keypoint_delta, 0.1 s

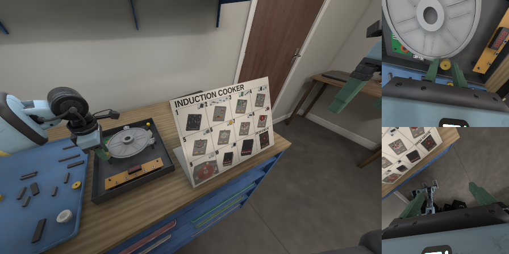R 380 148 249, 0 100 0, 99 0 13, 110. L -314 375 289, 0 100 1, 49 1 -87, 32. Base. Camera 1303, 0 65 76, 100 0 0

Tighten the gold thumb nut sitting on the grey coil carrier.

R500500500 L500500500484500528516500472 B500500500
